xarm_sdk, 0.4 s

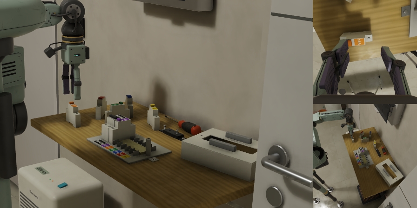R 620 99 113, 0 0 -100, -55 -84 0, 60. Base. Camera -564 -897 543, 82 49 -29, 52 -85 3
arm.set_servo_cartesian([619.7, 99.3, 112.5, 179.9, -0.2, -33.3])
arm.set_gripper_position(424)
base.move(0.0, 0.0, 0.0)

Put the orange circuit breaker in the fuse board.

arm.set_servo_cartesian([623.6, 121.5, 96.8, 179.9, -0.3, -28.2])
base.move(-0.1, 0.1, 0.0)
